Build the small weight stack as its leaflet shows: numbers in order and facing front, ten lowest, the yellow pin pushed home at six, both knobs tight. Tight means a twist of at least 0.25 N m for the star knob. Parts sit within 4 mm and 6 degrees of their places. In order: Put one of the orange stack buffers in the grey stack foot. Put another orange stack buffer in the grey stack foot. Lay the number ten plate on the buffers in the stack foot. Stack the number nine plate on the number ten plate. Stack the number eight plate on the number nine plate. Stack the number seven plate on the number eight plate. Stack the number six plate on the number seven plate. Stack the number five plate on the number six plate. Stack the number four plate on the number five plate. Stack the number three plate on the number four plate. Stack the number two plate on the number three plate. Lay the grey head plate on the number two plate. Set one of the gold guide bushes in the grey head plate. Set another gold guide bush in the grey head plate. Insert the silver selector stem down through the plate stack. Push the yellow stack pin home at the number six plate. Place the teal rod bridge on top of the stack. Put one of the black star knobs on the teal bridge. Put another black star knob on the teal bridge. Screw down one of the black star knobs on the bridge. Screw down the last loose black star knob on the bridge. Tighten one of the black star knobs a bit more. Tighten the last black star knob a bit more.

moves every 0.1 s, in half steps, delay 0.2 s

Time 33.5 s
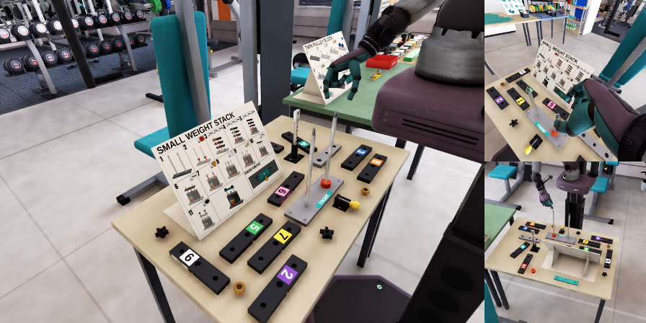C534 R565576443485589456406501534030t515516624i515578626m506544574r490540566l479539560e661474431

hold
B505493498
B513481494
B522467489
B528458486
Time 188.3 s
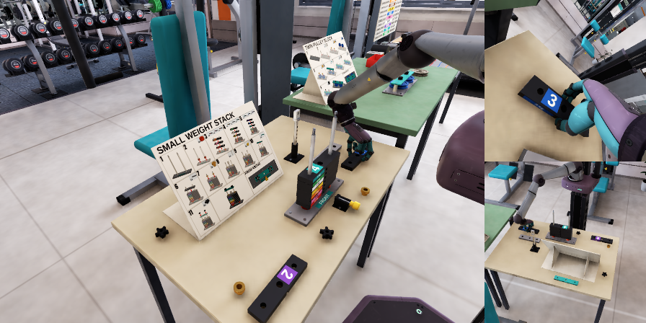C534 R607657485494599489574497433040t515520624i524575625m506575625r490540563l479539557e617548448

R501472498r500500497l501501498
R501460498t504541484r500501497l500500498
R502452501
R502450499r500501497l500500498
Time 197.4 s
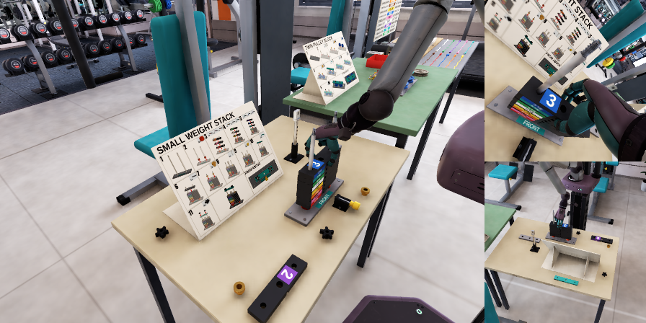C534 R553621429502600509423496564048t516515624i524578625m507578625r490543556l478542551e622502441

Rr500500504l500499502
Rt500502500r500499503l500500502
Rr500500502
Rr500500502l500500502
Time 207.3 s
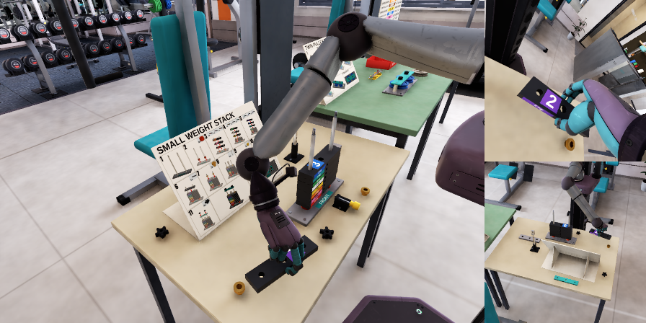C534 R516637355491599491551497414040t516520625i525574626m506574625r490543556l478541551e562526419

R527418545498564499500
R527416545498564501500
R527418545499564502500
R526416547500564500500
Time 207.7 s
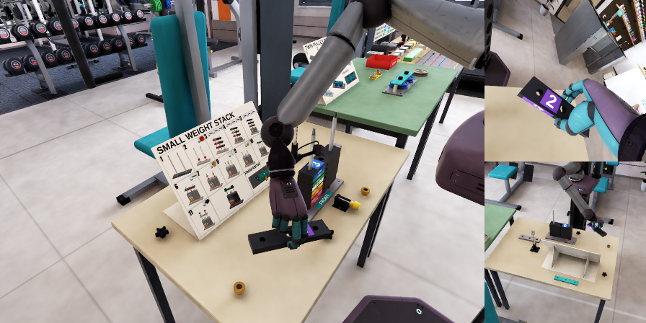C534 R521624363489599495515497401040t516520625i525574626m506574625r490543556l478541551e576512428

R529418546500564500500
R526418547500564500500
R527418545500564500500
R526418547500564500500
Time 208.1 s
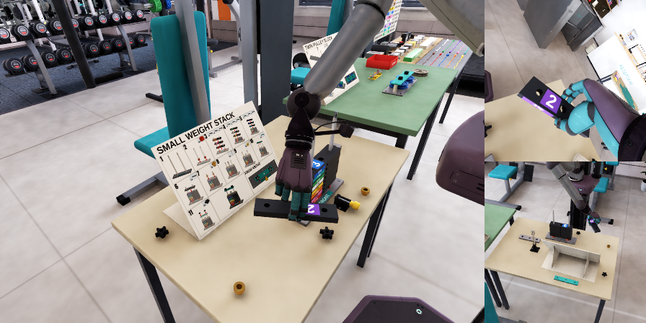C534 R525611371487599499477496403040t516520625i525574626m506574625r490543556l478541551e592497430

R527418545500564500500
R527418545500564500500
R527418545500562500500
R526418547500564500500
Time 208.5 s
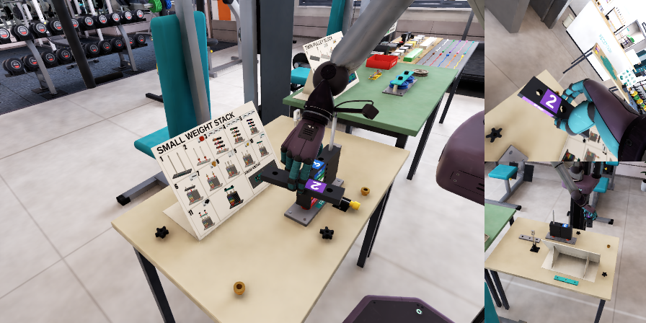C534 R529598379488599504443496418040t516520625i525574626m506574625r490543556l478541551e607483426

R526418547500564500500
R524418546500564500500
R524420546500564500500
R526428549500564500500
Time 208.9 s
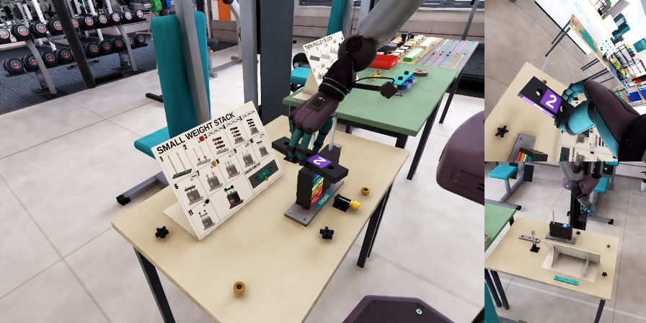C534 R533585387490599508416496445040t516520625i525574626m506574625r490543556l478541551e620468413

R529438552500564500500
R532456561500564500500
R535470568498564499500
R539486576498564499500
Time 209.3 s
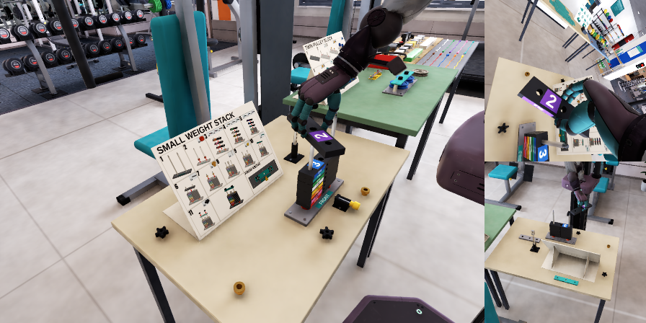C534 R537574396494599511402496480040t516520625i525574626m506574625r490543556l478541551e627458394

R540496580498564499500
R542502580498564501500
R542504580498564501500
R542504579499562502500
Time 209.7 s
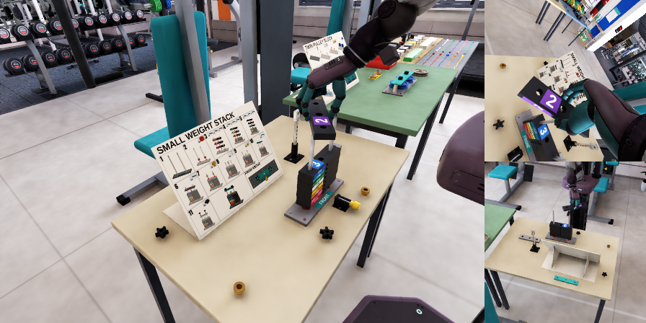C534 R542572407498599511401497513040t516520625i525574626m506574625r490543556l478541551e627455385

R541504576500560500500e460498466
R535506566500552500500t503541484i496476493e464502481
R532510555500542500500e470506498
R524512538500528500500e475508507
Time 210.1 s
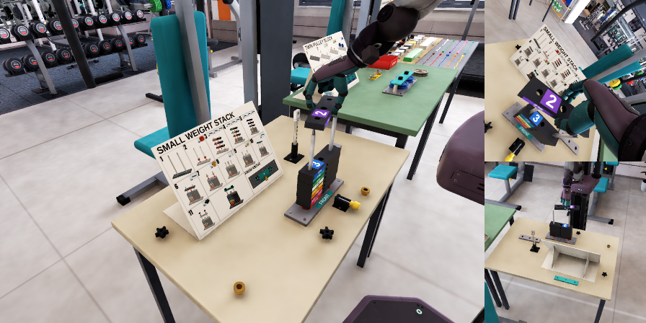C534 R549574421501600509414496551040t516520625i525574626m506574625r490543556l478541551e620453379

R515510521502516501500e484508512
R508504509e491506510
Re495504505
hold
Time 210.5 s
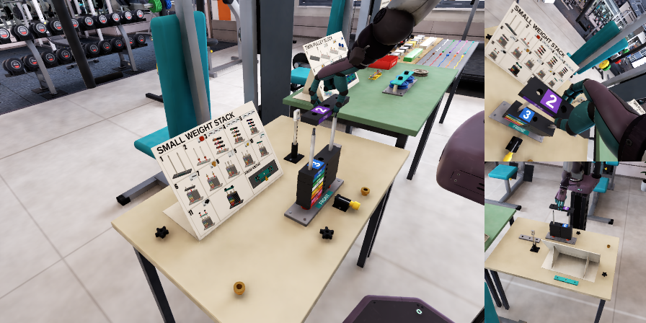C534 R552577428502600508424496564040t516520625i522574626m506574625r490543556l478541551e617454380

hold
R504494499500500500500
hold
Rt502542484m500480493
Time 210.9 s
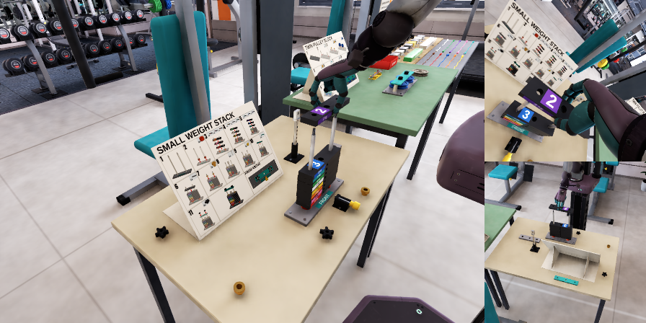C534 R552577428502600509424496565040t516520625i522574626m506574625r490543556l478541551e616454381

hold
hold
hold
hold
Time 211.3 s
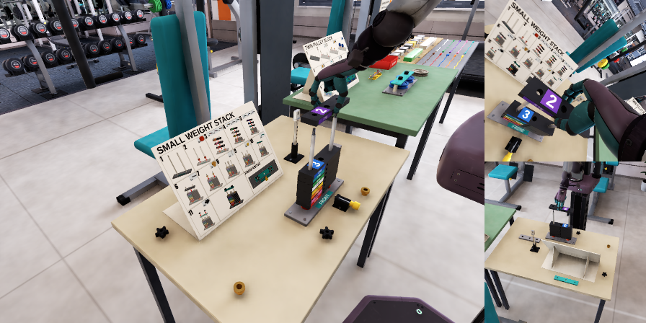C534 R552577428503600509424496565040t515520625i523574626m506574625r490543556l478541551e616454381

R506496500
hold
hold
R504496499
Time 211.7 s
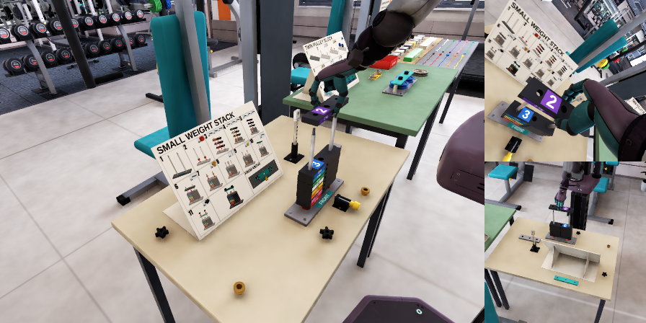C534 R553577428503600509424496565040t514520625i523574626m507574626r490543556l478541551e616454381

hold
hold
hold
R504498499
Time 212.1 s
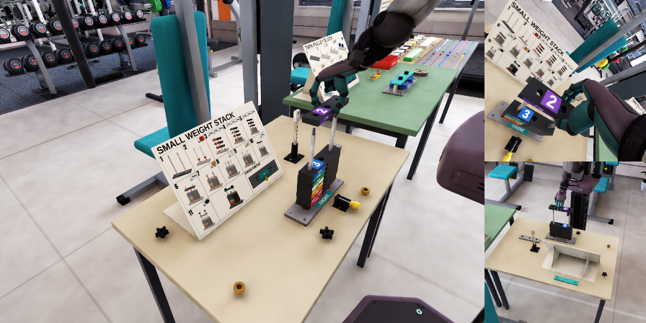C534 R553578428503600509424496565040t514520625i523574626m507574626r490543556l478541551e617454381

R502504499502502501500
R503512497502502499500
R503520497502502499500
R503524497
R504526499
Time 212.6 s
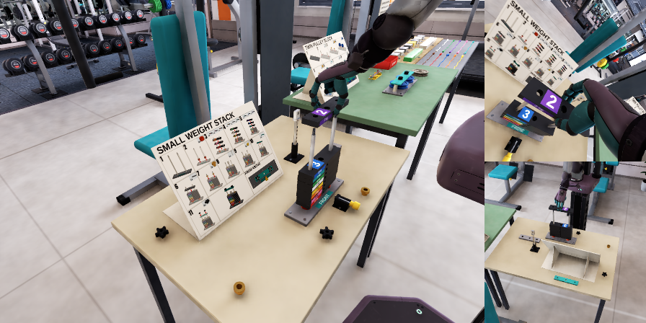C534 R553580428503599510425496566040t514520625i523574626m507574626r490543556l478541551e615455384

R504526499
R502524499
R502524499
R502526499
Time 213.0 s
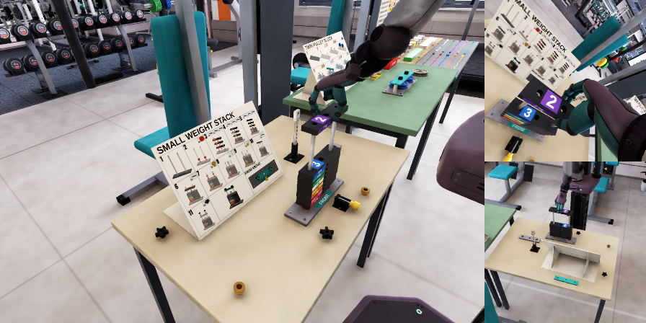C534 R553584428503599510425496566040t514520624i523574626m507574626r490543556l478541551e614457390

R504538499
R502554499
R502574499
R502590499e466586613
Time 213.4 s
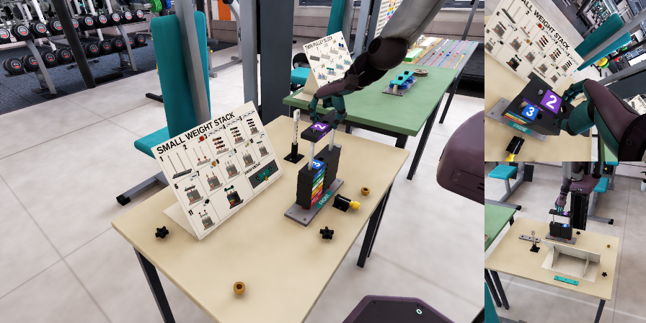C534 R553591428503599510425496566040t514520624i523574626m507574626r490543556l478541551e610462400

R502596499t504541484i499477493m499478492e464596610
R502588499e469594595
R503568497e473576565
R503546497e480554542
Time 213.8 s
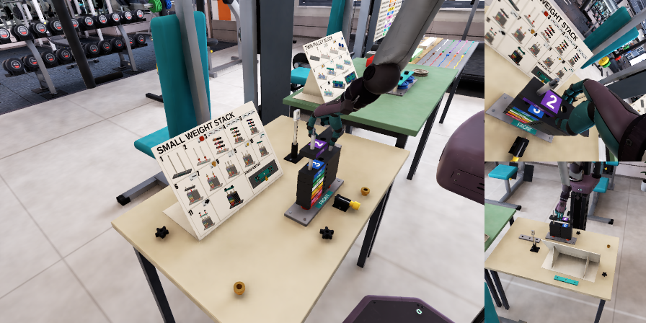C534 R553607428503599510425496566040t514520624i524574626m507574626r490543556l478541551e604477419

R503526497e488534521
R502512499e493518510
Re495508505
R502502499t503532490i498483495m499484494
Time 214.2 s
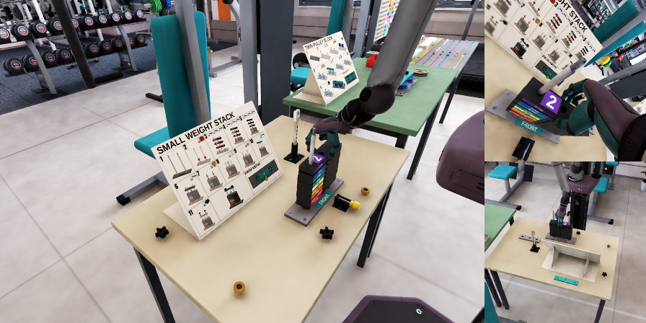C534 R553616428503599510425496566040t514519624i524574626m507574626r490543556l478541551e602484425

Rt501512498i499494499m500494499
Rt500499500i500501500m500501500
Rt500497500i500504500m500503500
Rt500496500i500505500m500505500
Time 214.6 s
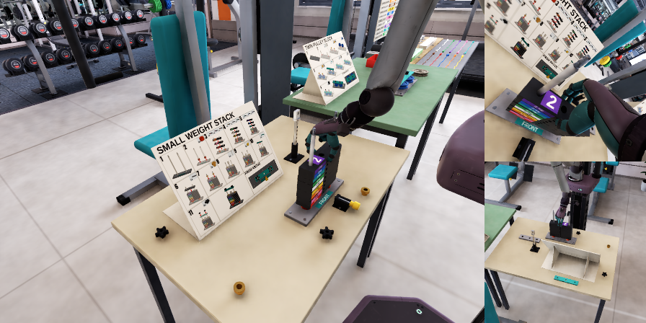C534 R553617428503599510425496566040t514519624i524574625m507574625r490543556l478541551e601485426

Rt501490500i500511500m500510500r500498504l500500503
Rt501493500i500506500m500508500l500499503
Rt501497500i500502500m499502500r500498507l501498506
Rt500501500r500500504
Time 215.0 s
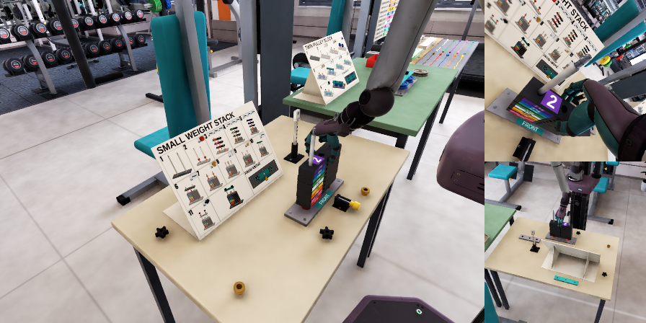C534 R553617428503599510425496566056t514511625i524582626m507582626r490542557l478541552e601485426

Rt500502500r500500502l500500503
Rr500500502l500500502
Rr500500502l500500502
Rt500501500
Rr500500502
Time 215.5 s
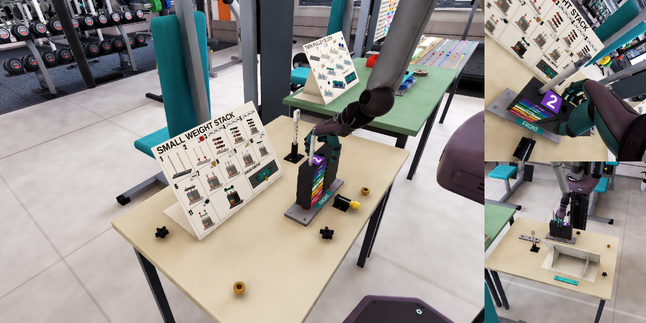C534 R553617428503599510425496566056t515511625i524582626m506582626r490541564l478539559e601485426

hold
Rr500499501
Rr500499501
R500498500
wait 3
R502490499
